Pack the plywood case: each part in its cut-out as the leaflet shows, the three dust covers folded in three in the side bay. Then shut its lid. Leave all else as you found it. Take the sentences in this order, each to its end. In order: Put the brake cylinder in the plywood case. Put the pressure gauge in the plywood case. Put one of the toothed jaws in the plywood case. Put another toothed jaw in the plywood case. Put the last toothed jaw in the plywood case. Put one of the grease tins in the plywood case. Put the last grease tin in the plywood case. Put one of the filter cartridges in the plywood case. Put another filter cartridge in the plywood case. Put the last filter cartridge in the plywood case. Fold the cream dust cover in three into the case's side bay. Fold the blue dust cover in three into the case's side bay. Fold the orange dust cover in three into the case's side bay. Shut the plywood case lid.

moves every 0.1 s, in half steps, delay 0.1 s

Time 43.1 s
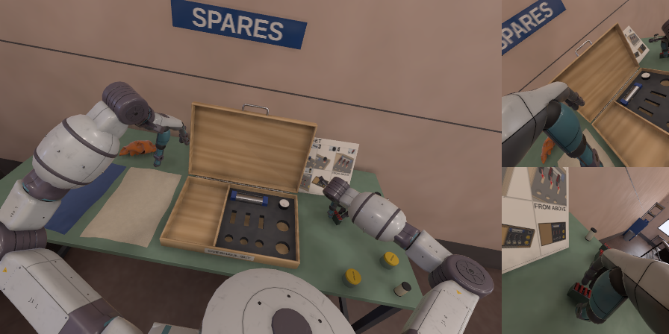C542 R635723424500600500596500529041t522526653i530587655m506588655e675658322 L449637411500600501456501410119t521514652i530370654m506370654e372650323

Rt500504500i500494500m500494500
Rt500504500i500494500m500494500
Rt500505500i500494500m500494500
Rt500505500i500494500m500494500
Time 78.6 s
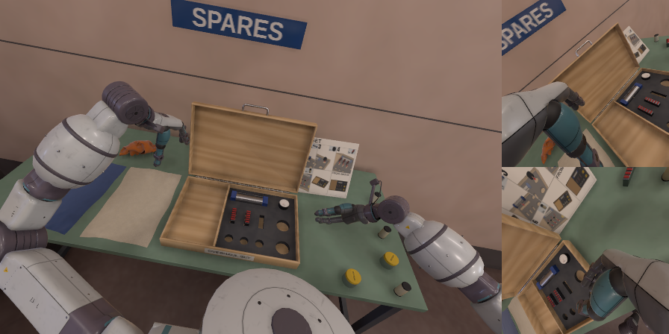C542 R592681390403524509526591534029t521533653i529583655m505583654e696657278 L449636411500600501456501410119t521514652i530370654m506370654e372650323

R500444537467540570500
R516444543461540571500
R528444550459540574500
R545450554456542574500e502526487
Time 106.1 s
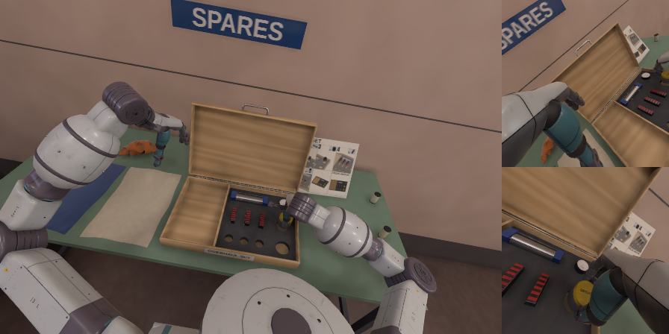C542 R567710403500600500531500595049t522520653i530591654m506589654e661688334 L449637411500600501456501410119t521514652i530370654m506370654e372651324

R497520500
hold
hold
R500500500
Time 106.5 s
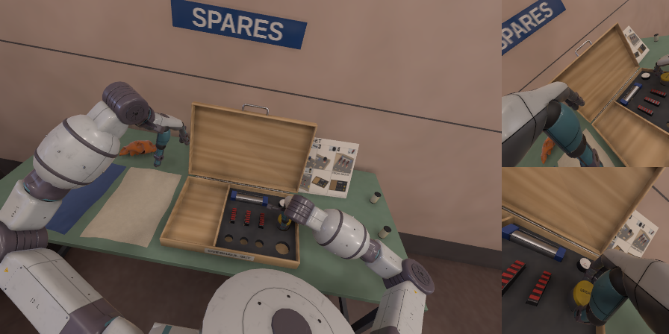C542 R566713403500600500531500595049t522520653i530591654m506589654e660690334 L449637411500600501456501410119t521514652i530370654m506370654e372651324

hold
hold
R506500502
R508504503
R506504502
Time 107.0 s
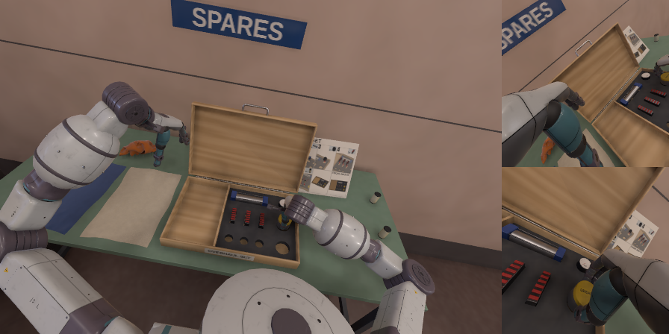C542 R567714404500600500531500595049t522520653i530591654m506589654e661690334 L449637411500600501456501410119t521514652i530370654m506370654e372651323

R502504501
R500502500
hold
hold
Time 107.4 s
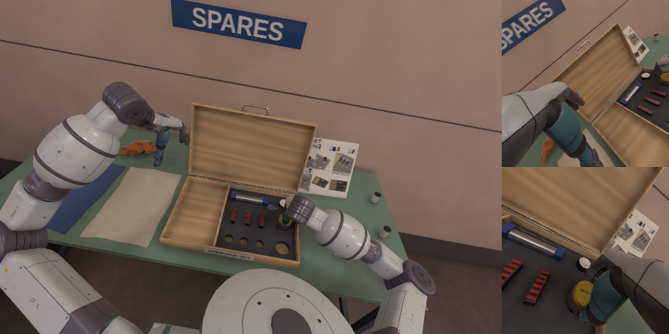C542 R568715404500600500531500595049t522520653i530591654m506589654e661691333 L449637411500600501456501410119t521514652i530370654m506370654e372651323

R500502500
R500506500
R500508500
R500508500
R500508500
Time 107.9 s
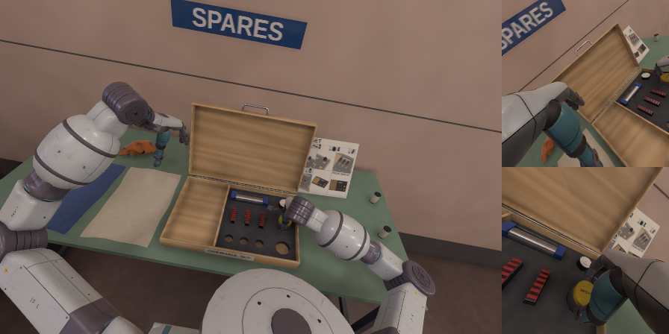C542 R568716404500600500531500595049t522520653i530591654m506589654e661692333 L449637411500600501456501410119t521514652i530370654m506370654e372651323

R498510499
R500510500
R500510500
R500510500m500491498e502498497
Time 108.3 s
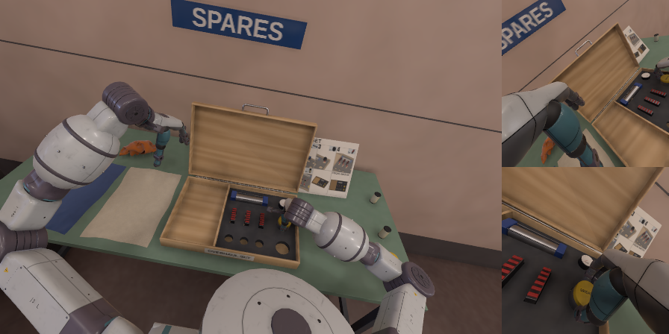C542 R568719404500600500531500595049t522520653i530591654m506589654e661693332 L449637411500600501456501410119t521514652i530370654m506370654e372651323

R500510500
hold
hold
hold
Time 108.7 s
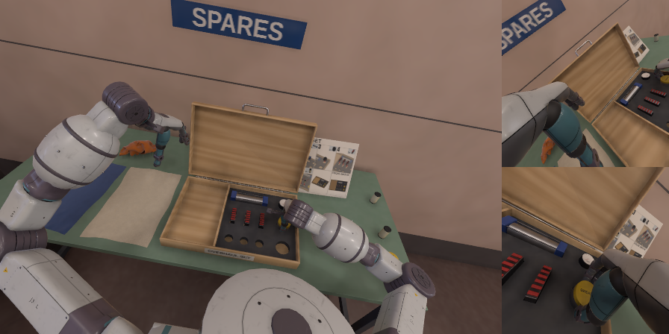C542 R568720404500600500531500595049t522520653i530591654m506589654e662693332 L449637411500600501456501410119t521514652i530370654m506370654e372650323

R498500499t500519497i500489498m500493498
Rt500506499i500496499m500498499
Rt500499500i500501500m500501500
hold
Ri500501500m500501500
Rt501500500i500501500m500501500
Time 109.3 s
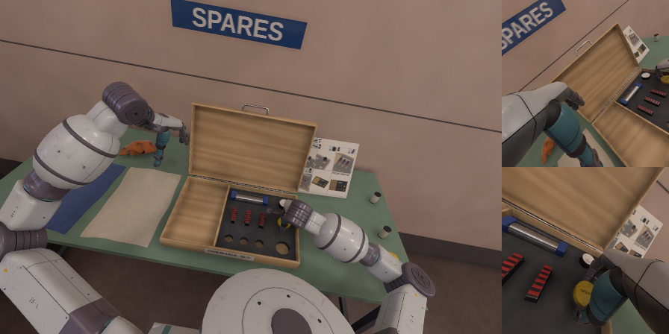C542 R567720404500600500531500595053t522518653i530592654m505590654e662693332 L449637411500600501456501410119t521514652i530370654m506370654e372650323

Rt500498500i500503500m500503500
Rt500494500i500507500m500508500
Rt500493500i500508500m500510500
Rt500497500
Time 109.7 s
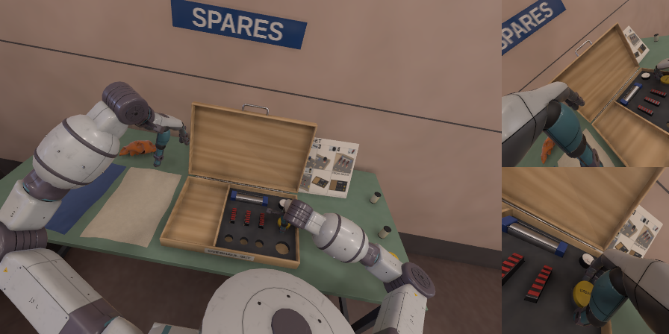C542 R567720404500600500531500595065t522513653i530599654m505598655e662693332 L449637411500600501456501410119t521514652i530370654m506370654e372650323

Rt500501500
hold
Rt500502500
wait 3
R500484500
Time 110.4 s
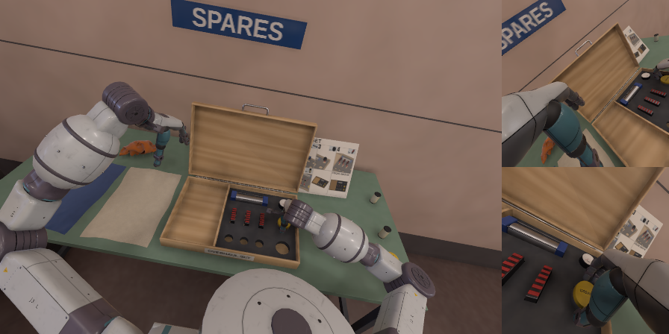C542 R567720404500600500531500595067t522514653i530601654m505601654e662693332 L449637411500600501456501410119t521514652i530370654m506370654e372650323

R501468498
R501458498
R503460500
R515462496500496500500
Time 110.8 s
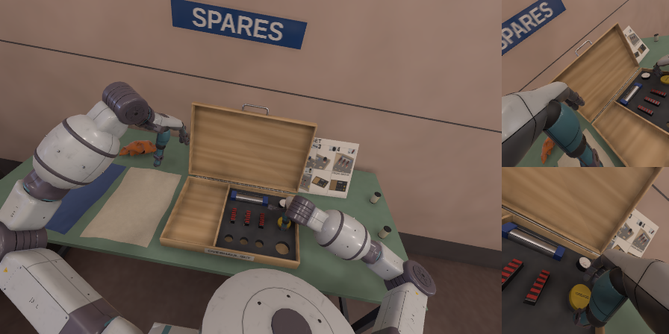C542 R568713404500600500531500595067t522514653i530601654m505601654e661691333 L449637411500600501456501410119t521514652i530370654m506370654e372650323

R530462492498494499500
R537460490498492499500e532472476
R534464490500492500500e530472475
R520478492500494500500
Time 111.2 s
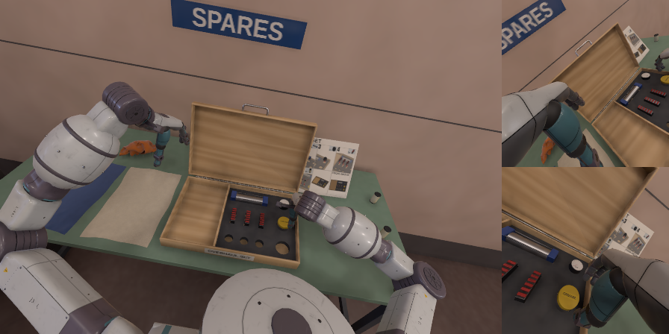C542 R574705402500600500526500597067t522514653i530601654m505601654e665686330 L449637411500600501456501410119t521514652i530370654m506370654e372650323

R507492497
hold
hold
R538500488500490500500t500499500i499502500m500502500
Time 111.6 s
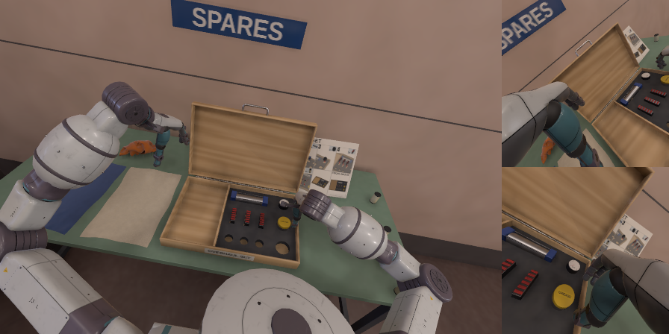C542 R575704402500600500524500597067t522514653i530601654m505601654e668684328 L449637411500600501456501410119t521514652i530370654m506370654e372650323

R576500476500480500500t500496500i499505500m500505500
R598500470499474502500
R597500469499474502500i500503500e576482385
R593500471500474503500e568476382
